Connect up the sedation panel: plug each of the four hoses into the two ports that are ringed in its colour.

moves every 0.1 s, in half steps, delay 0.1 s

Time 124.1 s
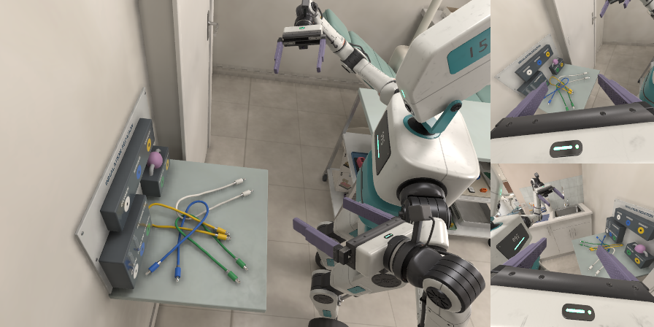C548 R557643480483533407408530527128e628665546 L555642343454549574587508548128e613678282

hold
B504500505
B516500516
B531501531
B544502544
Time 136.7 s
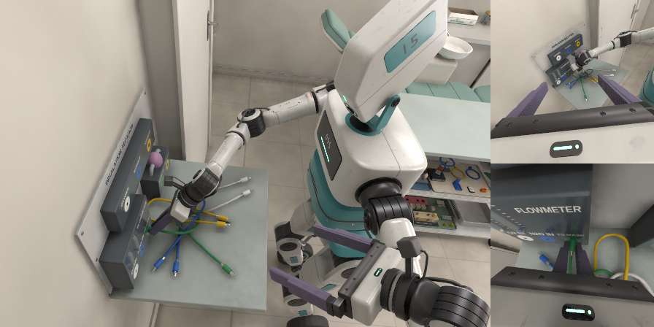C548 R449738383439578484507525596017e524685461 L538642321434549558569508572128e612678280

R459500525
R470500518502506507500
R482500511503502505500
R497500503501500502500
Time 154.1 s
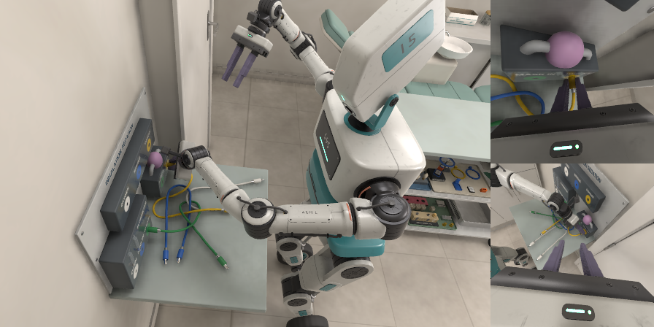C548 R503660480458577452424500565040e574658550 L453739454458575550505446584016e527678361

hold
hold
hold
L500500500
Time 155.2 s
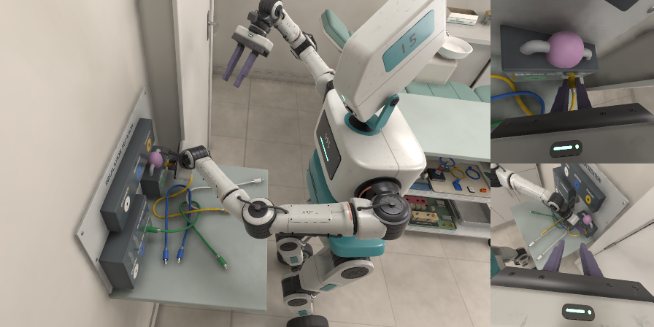C548 R504660480458577452424500566040e574658550 L453739454458575550505446584016e527678361

hold
hold
hold
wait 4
L506498500
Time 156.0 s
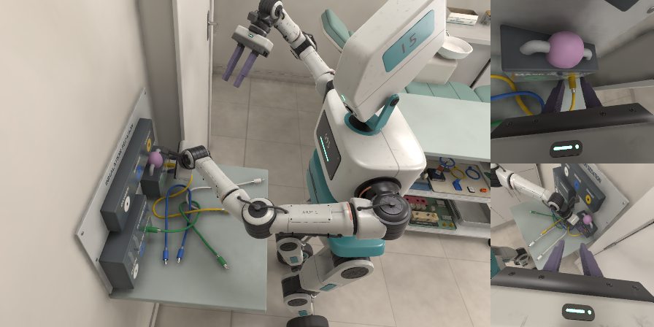C548 R504660480458577452424500566040e574658550 L453739454458575550505446584040e527678361

L515494500501502498500
R499502496500498500500 L517482491499502498500
R499506489500496500500 L521468477
R500518473501490498500 L527456460498504501500
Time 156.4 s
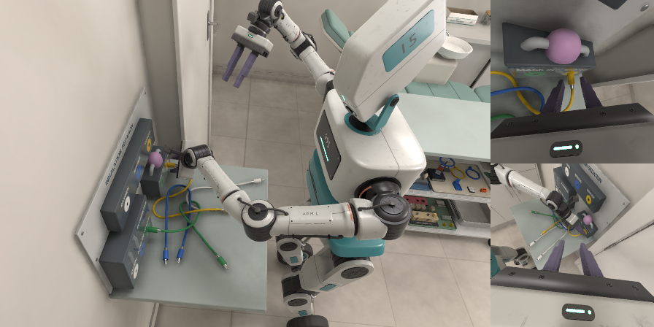C548 R504660480459577452424500565040e574658550 L456736452459576550505447584040e527677358

R502530452502484499500 L533448445496506505500
R501544434502476501500 L535442433494510507500
R501554419502472501500 L537440424491512508500
R501558413502468501500 L539438418489514507500
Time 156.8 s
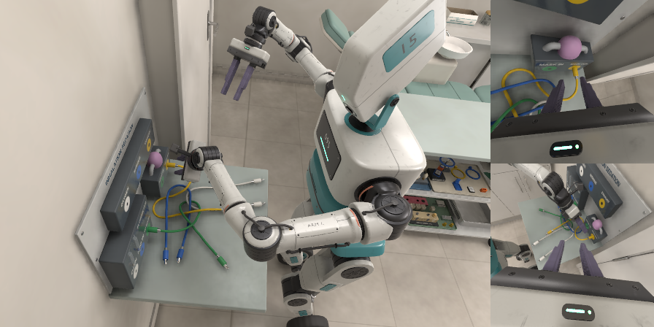C548 R504668468466578447415500553040e569660548 L464724440458576550512450586040e527671342

R502558411502468501500 L540440416489514507500
R502560411502468501500 L539440418489514507500
R502560411502468501500 L539440418489516509500
R502558411502468501500 L540440416489516509500e541460425
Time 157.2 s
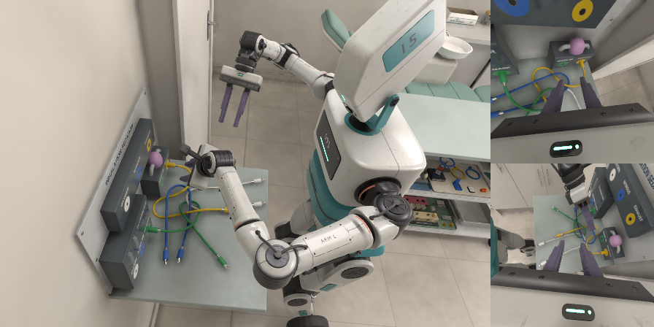C548 R504681448480579442405499530040e556665542 L472710421458577548524458588040e532663323

R502560411504468501500e435524445 L540438416489514507500e546460424
R502558411504468501500 L540438416489514507500e549468433
R501558413502468501500 L540440416489514509500e555474435
R501558413502468501500 L540442416489514509500e561476437
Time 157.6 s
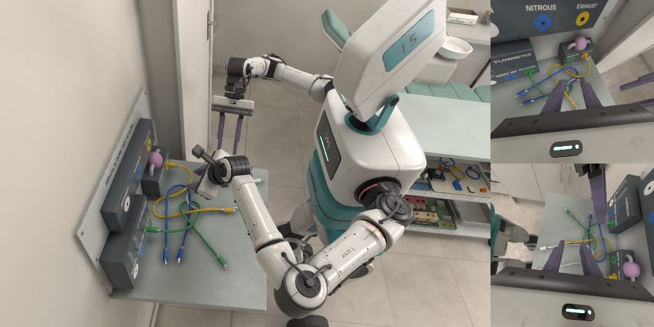C548 R504694428495580441400498506040e542671530 L481697403457577547536467587040e542656306

R502556411502468501500 L540444414489514507500
R502552411502468501500 L541446412491516508500
R502552411502470501500 L541450412491516510500
R500552410502470501500 L543450411489514509500
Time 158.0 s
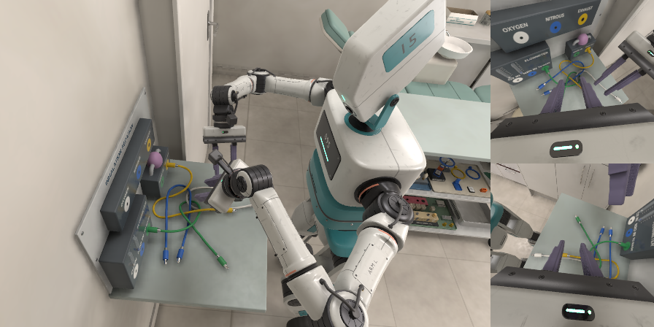C548 R505707408510581443402499480040e530678512 L490685384456577546547477585040e557652293

R502552411502468501500 L543450411489514509500
R501552413502468501500 L541450410489514507500
R499552412502470501500 L541450410489514507500
R499552412501470502500 L541450410489514509500
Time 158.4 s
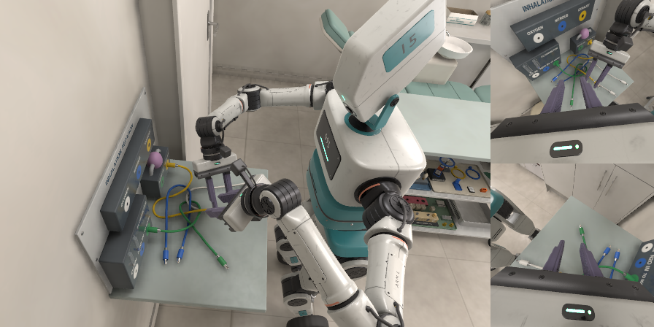C548 R505719388524582449410500457040e523681490 L500674364455578544557487581040e574652283

R499552414503470503500 L541448412491514510500
R498550422503472503500 L537452417491514508500
R497550434501478502500 L534462429492512506500
R497546455500486500500 L523472451494508505500
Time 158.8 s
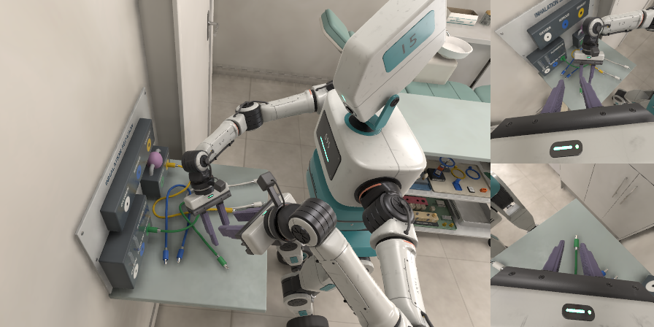C548 R505730370535584458422501437040e522681464 L508664345454577543566497575040e588653279

R497538476500492500500 L512484472495504503500
R497528491 L505492489
R496516499 L501498496
R498506499 L501500498500500500500
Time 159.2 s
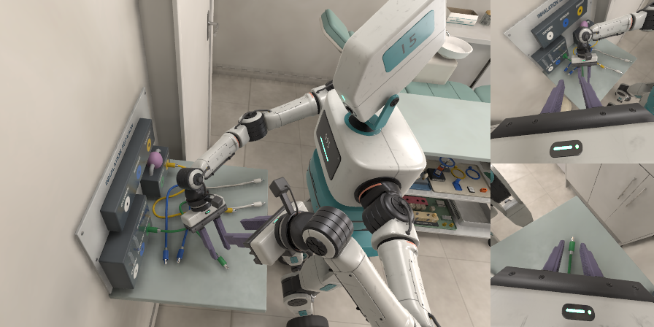C548 R505738365538584460426501433040e525681452 L511660340454578543568500574040e592654278

L500500500
hold
hold
R500502500
R503512497498500499500
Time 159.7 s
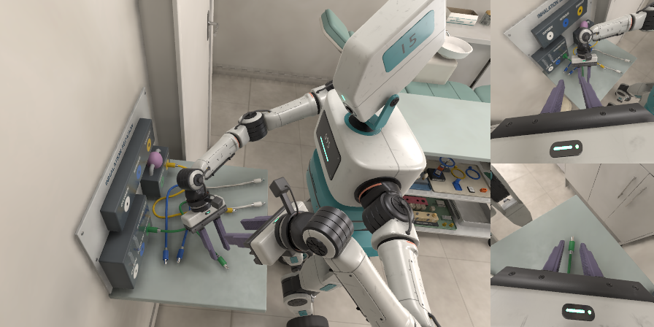C548 R505738365537584460426501433040e525682452 L511660340454578543568500574040e592654278

R506526493494500498500
R507538492493502496500
R504542493495502496500
R504534495
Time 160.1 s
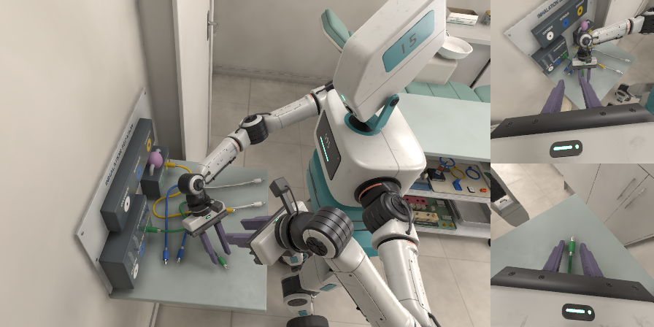C548 R506745364539581456425500434040e526685452 L511660340454578543568500574040e592654278

R502522499
R498512499
hold
R500500500
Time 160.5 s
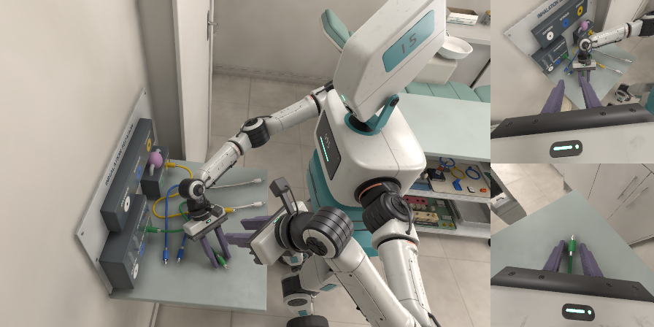C548 R506749363539581456425499434040e528687451 L511660340454578543568500574040e592654278

R500498500500500500461
R499500502
hold
R500500500
hold
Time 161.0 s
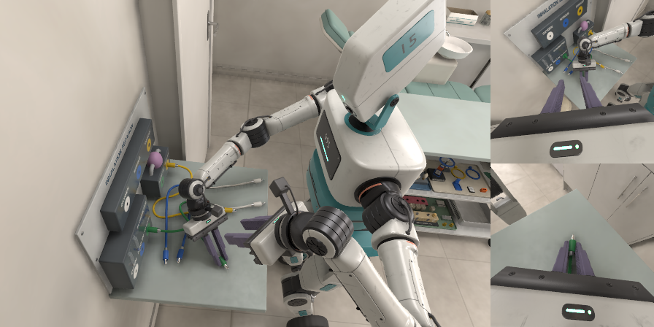C548 R506749363539581456425499434017e528687451 L511660340454578543568500574040e592654278

hold
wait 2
R500496500
R500488500
R497472503500504500500
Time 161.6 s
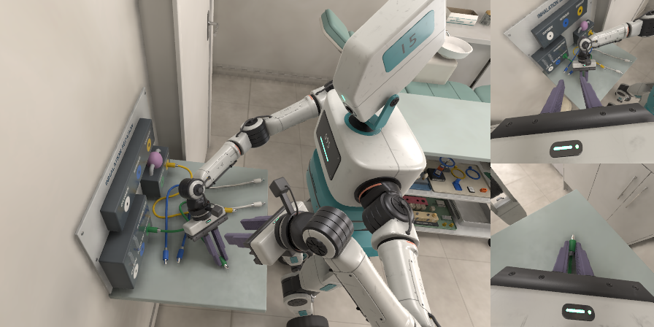C548 R506749363539581456425499434016e528687451 L511660340454578543568500574040e592654278

R493454508498508499500
R489438516499516498500
R485428523499524498500
R481424528497528497500
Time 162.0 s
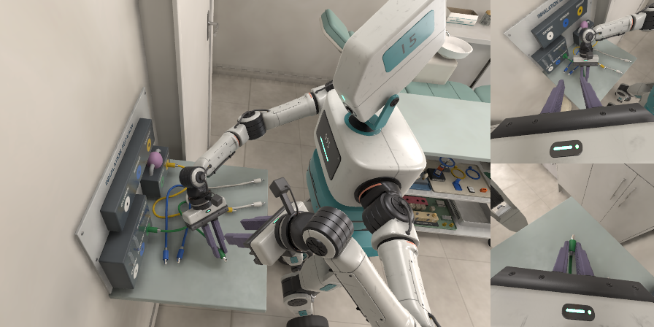C548 R504737366535580452419499441016e525685458 L511660340454578543568500573040e592654278

R478428533497532497500
R475440534497534497500
R475454536499534498500
R474470538499536498500
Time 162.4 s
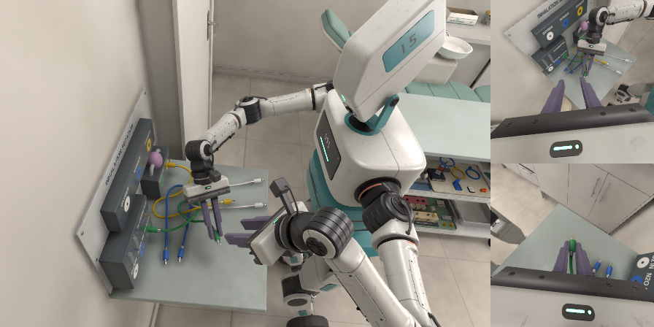C548 R499723373523579443407499463016e522683474 L511660340454578543568500573040e592654278

R473484540499536498500
R473492540497536497500
R471492541496536499500
R471492541498536499500
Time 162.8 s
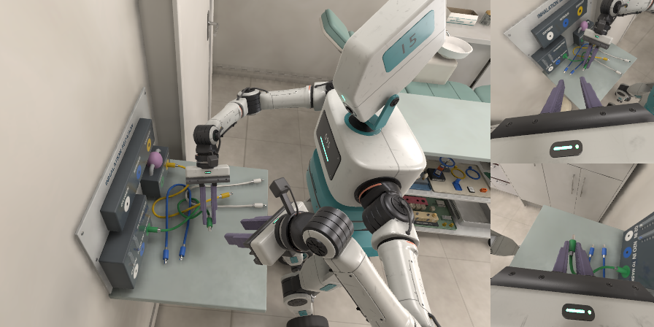C548 R494719381507577436401501490016e523683488 L511660340454578543568500573040e592654278

R470494543499536498500
R472494544499536498500
R472494544499538498500e515506540
R472492544499538498500
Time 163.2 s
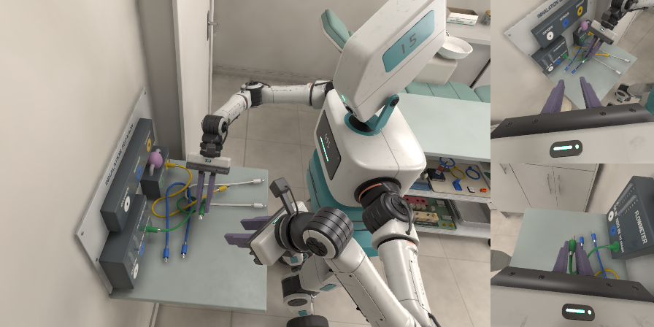C548 R487717391490576435402502518016e526683499 L511660340454578543568500573040e592654278

R472494544499536498500
R472494544498536499500
R472494544498536499500
R472492546499536498500
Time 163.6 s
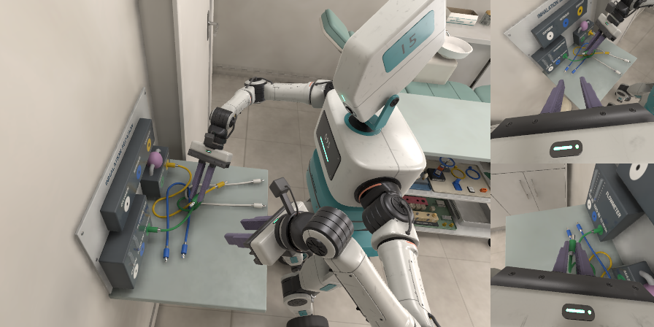C548 R481716400473574439411504545016e529684507 L511660340454578543568500574040e592654278

R471494548499536498500
R472494546499536498500
R474496544499536498500
R477506541499538498500
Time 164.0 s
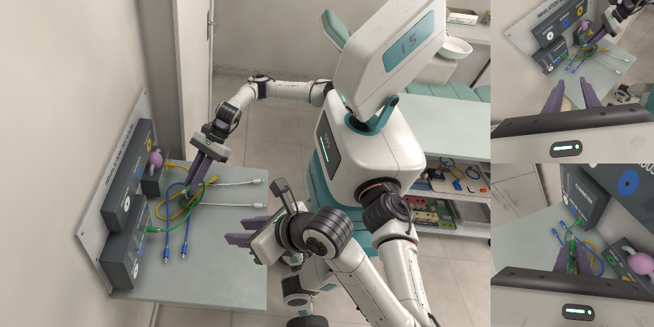C548 R475714410458574447426507567016e532684512 L511660340454578543568500574040e592654278

R478518537499538498500
R481530534499536498500
R483536530498536499500
R485540529498536499500
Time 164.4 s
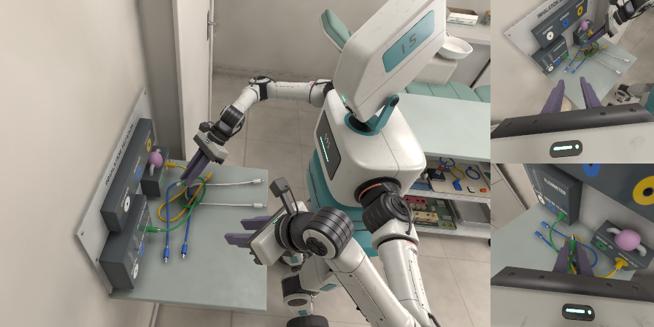C548 R471719419446574459449509585016e534686514 L511660340454578543568500574040e592654278

R486542527499536498500
R486542527499538498500
R485544529498538499500
R488544528498536499500
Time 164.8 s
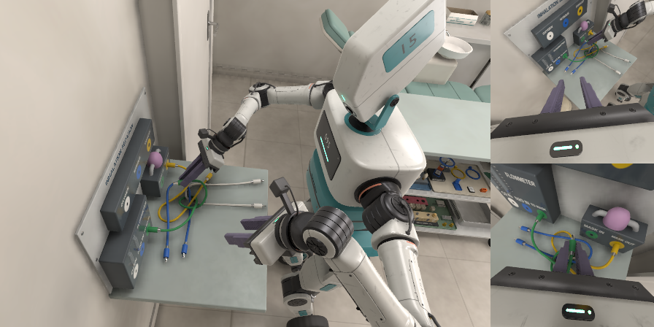C548 R467728425437574474475512596016e535692511 L511660340454578543568500574040e592654278

R486542527498536499500
R482536524499530498500
R477530520499524498500
R473518513498516499500
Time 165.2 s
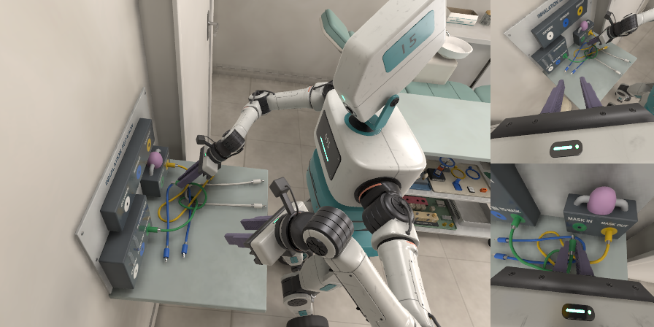C548 R464736430434574489500514599016e536698507 L511660340453578543568500574040e592654278

R472510508499508502500
R480502504
R489500503
R494500500500500500500
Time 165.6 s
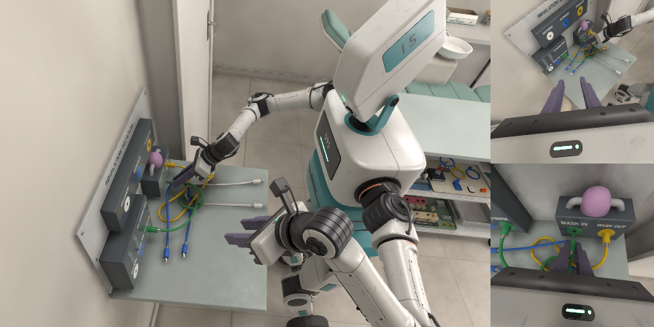C548 R459738432433574493506515599016e535699504 L511660340453578543568500574040e592654278

hold
hold
hold
R493504502502500501500
R486506504
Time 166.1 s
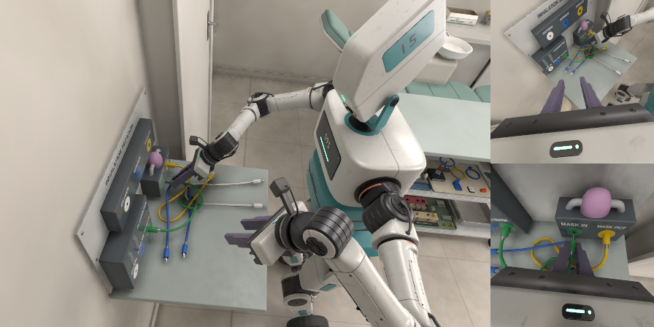C548 R458738432433574493506515599016e535699504 L511660340453578543568500574040e592654278

R480502503 L498500499
R478500504501500502500
R478500504
R475500505501502504500
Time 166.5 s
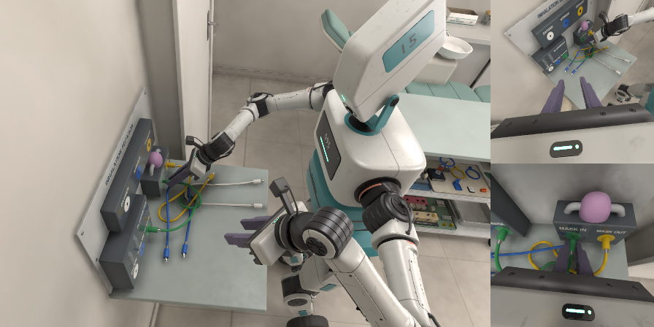C548 R455739433433574493506514599016e534698503 L511660340453578543568500574040e592654278

R468498509
R467498513502504507500
R462496516502504509500
R456496516
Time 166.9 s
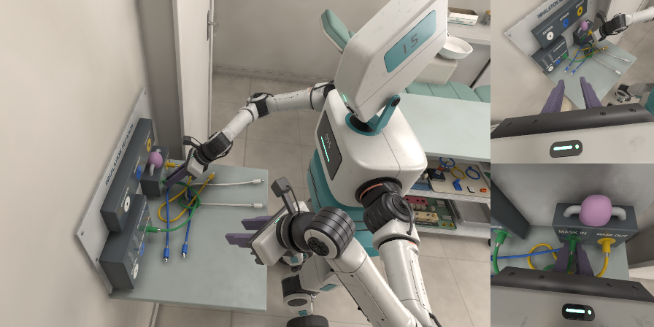C548 R453739433433574494506514599016e534698502 L512660340453577543568500574040e592654278

R455496518502504509500
R466496517e496492501
R474498511502504507500
R485498508503502505500
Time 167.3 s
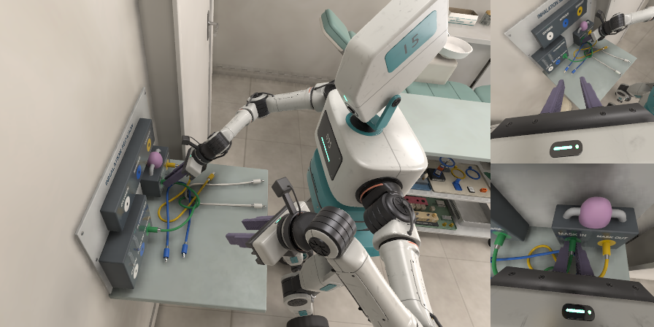C548 R452739433433574493506515599016e533697502 L512660340453577543568500574040e592654278

R498500501501500502500
R509502498501498498500
R511502497
hold
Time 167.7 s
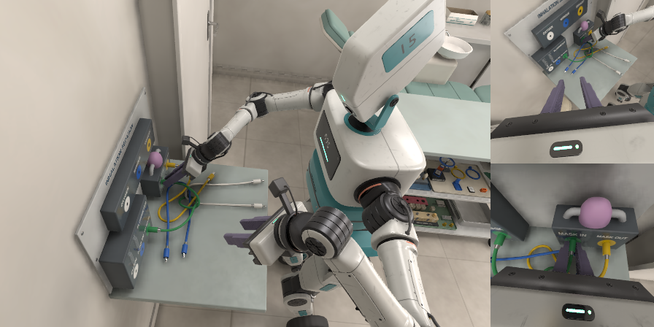C548 R452739433433574493506514599016e533697503 L511660340454578543568500574040e592654278

hold
R502498501500500500500
hold
hold
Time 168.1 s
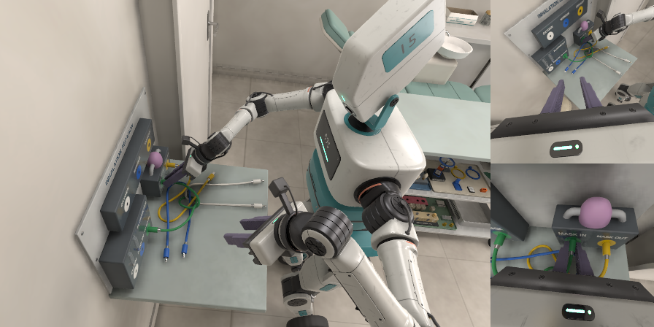C548 R452739433433574493506514599016e533697503 L511660340454578543568500574040e592654278

hold
R500500500
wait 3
R500500500500500500524 L498504501500498500492
L495508503500494500500
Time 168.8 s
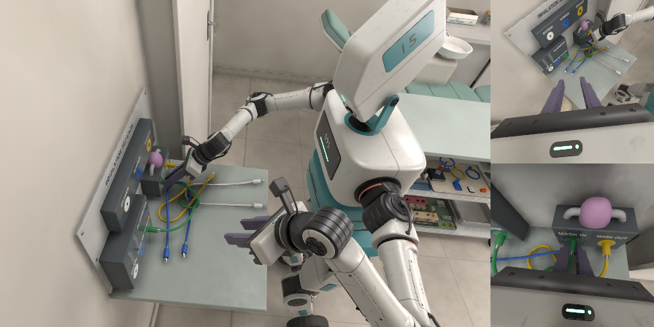C548 R452739433433574493506515599016e533697502 L511660340454578543568500574040e592654278

L489516507502486499500
L481526509502480499500
L473534513502472499500
R502500501 L470540516502466499500
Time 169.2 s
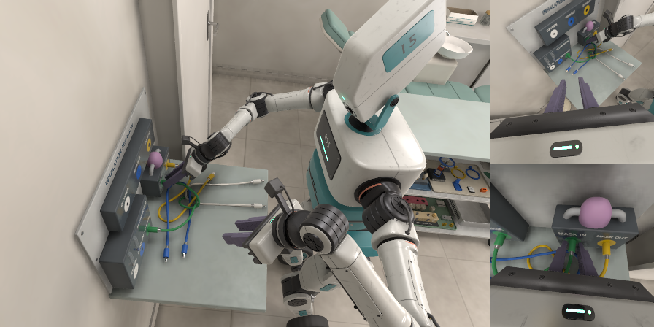C548 R452739433433574493506515599037e533697502 L508664341450577539560499580032e592654278

R509498498 L470542516503464497500
R518494497501498498500 L470542516503464497500
R525482499 L470542516504464499500
R529466507502498501500 L470544516504464499500
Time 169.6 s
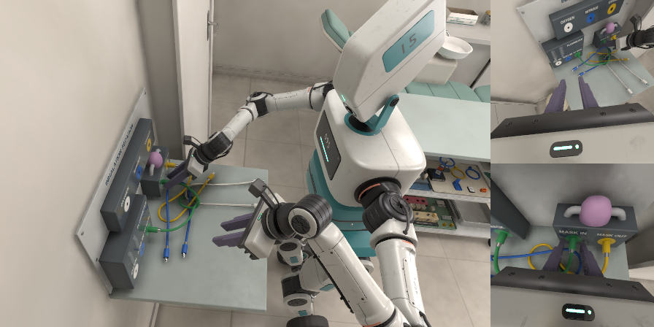C548 R454738432433574493506514599040e534697503 L502673344443578526537496593032e587654279

R535450515502494501500 L472544517502464499500
R541440525502488499500 L472542517503464497500
R542430533504480499500 L472542517505464497500
R542422542504474501500 L473542515504464499500
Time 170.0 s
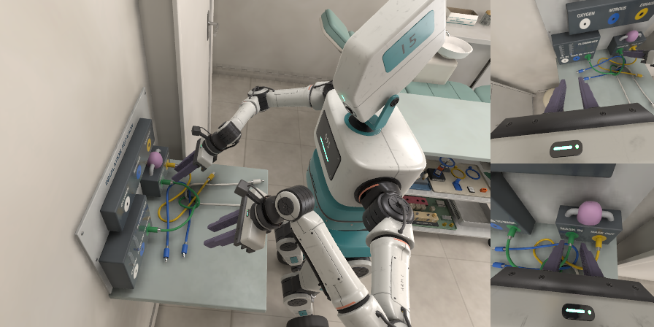C548 R462728435434574491501513599040e535694509 L495683348439578512510493599032e577654282

R543418546504472499500 L472542517502464499500e440494528
R542418548504472499500 L472542517502464499500
R542418548504470499500 L473542515502464499500
R543418546504470501500 L475544515505464497500
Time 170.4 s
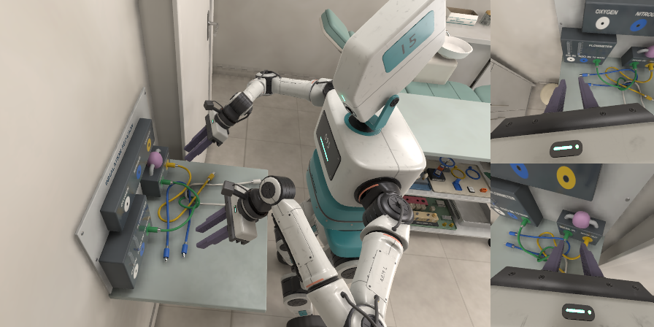C548 R471710445436574480481510598040e541684525 L489692352439579497483491598032e563654288

R545418547506470502500 L472540517504462499500
R546420549506470500500 L471542519502464499500
R547422554504472499500 L471540519502464499500
R549424554504472499500 L471540519505464497500
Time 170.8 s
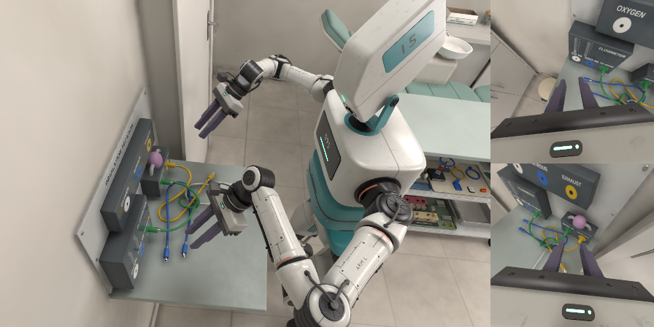C548 R481692456441575469459505591040e551674537 L483702356443580482456489589032e549656298

R550426555504470499500 L473538519505464497500
R550426557504470501500 L473540519502464499500
R550428557504470501500 L471540521502466499500
R550430557504472499500 L473540521502466499500
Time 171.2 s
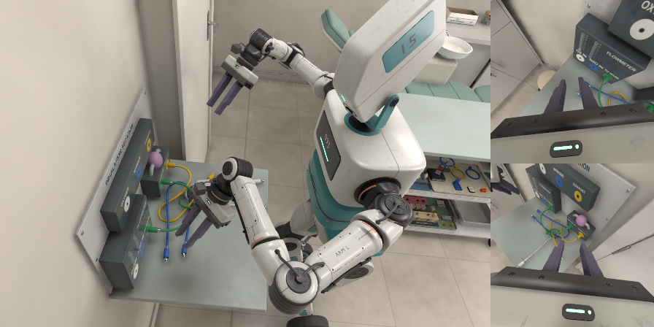C548 R492676468448576460440502580040e564666546 L477710360451582470433487573032e538660311

R542438548504476499500e528476512 L473538519502464499500
R534450539502480499500 L473538519504464499500
R522470525502486501500 L473538521504466499500
R511486514 L474540524504466499500
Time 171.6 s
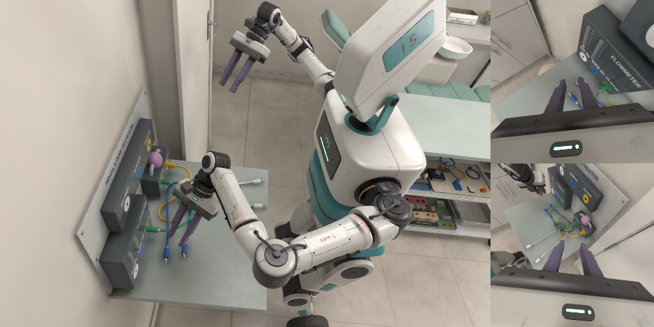C548 R502662479457577453426500568040e572661549 L470719364463584459415487551032e531664325

R505494506500498500500 L475540522504466499500
L475540520502468499500
L478540517502472499500
L486542512502480499500
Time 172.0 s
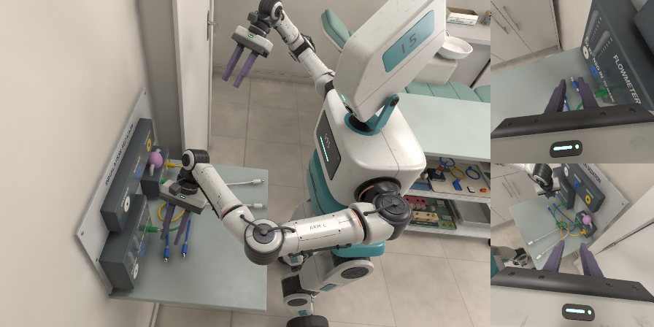C548 R503660481458577452424499565040e573660549 L465728369476585453405488527032e527669341

L491540508502490501500
L494534505501496502500
L498522501
L500510500
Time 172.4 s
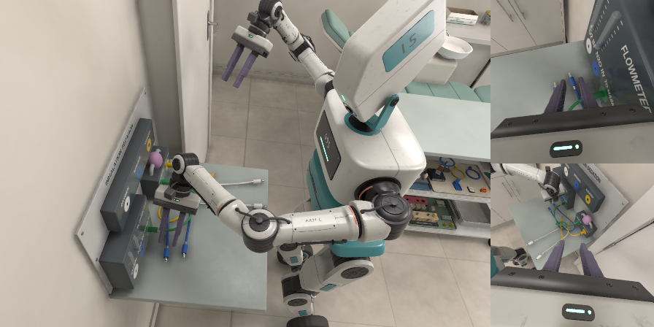C548 R503660481458577452424499565040e573660549 L463737371481586452402488517032e526673348

L500504500
L500502500
hold
hold
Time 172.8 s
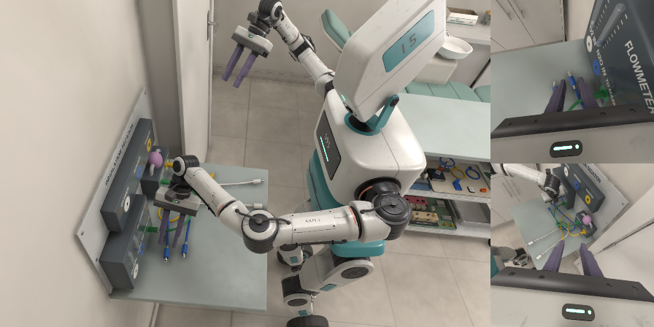C548 R503660481458577452424499565040e573660549 L463738371481586452402487517032e526674348

L496514493
L493530488
L493542488
L496542493
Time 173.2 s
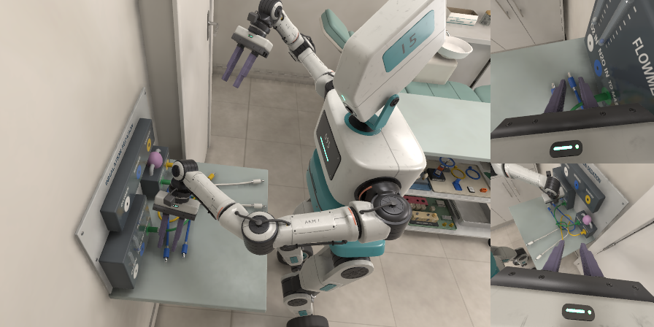C548 R503660481458577452424499565040e573660549 L462743369481586452402488517032e527675348

L499532498
L499518502
L499508502
hold
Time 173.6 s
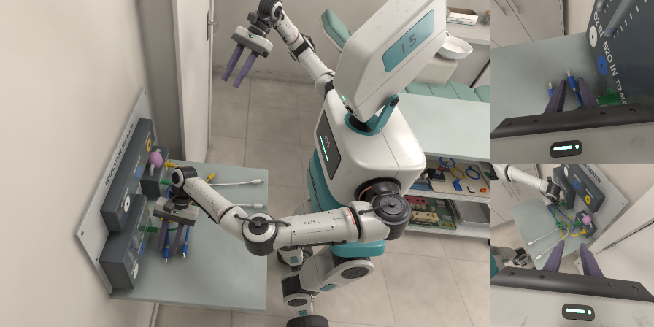C548 R503660481458577452424499565040e573660549 L461749369481586452402488517032e527678349

hold
L500500500501500498468
hold
hold
hold
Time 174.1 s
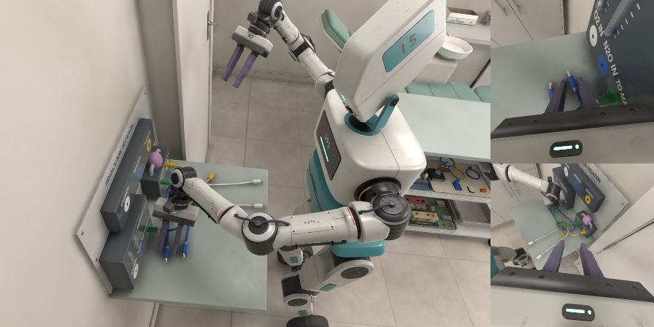C548 R503660481458577452424499565040e573660549 L461749369482586453402488517021e527679350

hold
hold
L500496500
L501490498
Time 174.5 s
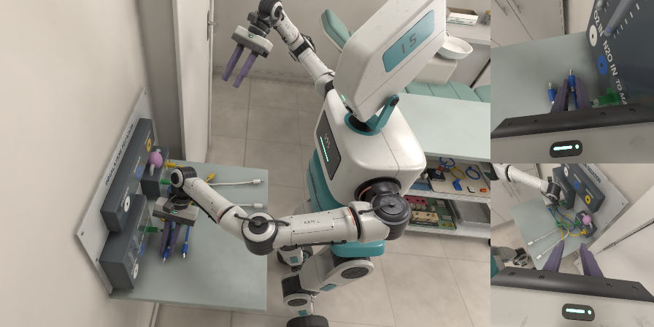C548 R503660481458577452424499565040e573660549 L461749369482586453402488517016e527679350

L501480498498504499500
L500472500498508499500
L500470500498516499500
L502474499498524499500
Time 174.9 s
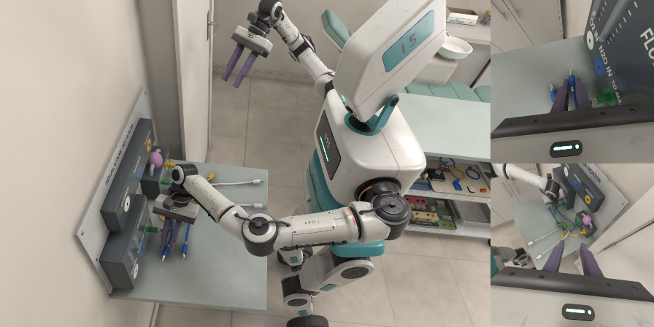C548 R503660481458577452424499565040e573660549 L461744369479586453403489521016e527677348

L503482497499530498500
L501488496499534498500
L501490496499534498500
L503490497497534497500
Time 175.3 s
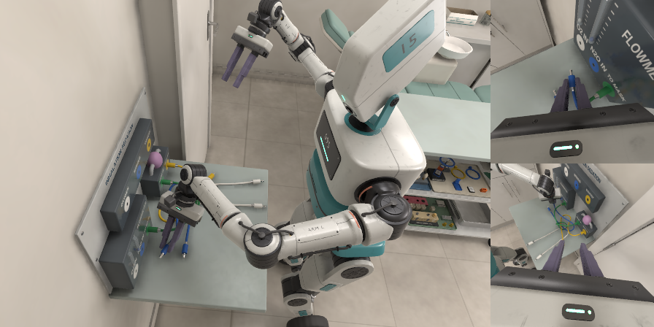C548 R503660481458577452424499565040e573660549 L462740368470585458411490544016e528674339

L502490499497536497500
L502490499498536499500
L503490497498536499500
L504492495497536497500
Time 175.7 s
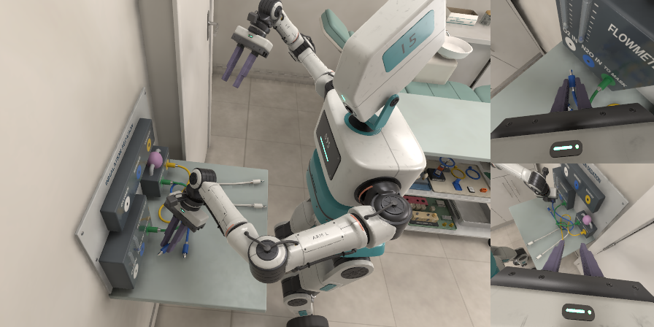C548 R503660481458577452424499565040e573660549 L462738368460585466426492566016e530672330

L504492495497534497500
L504494495499534498500
L504494495499536498500e519484458
L506494495499536498500
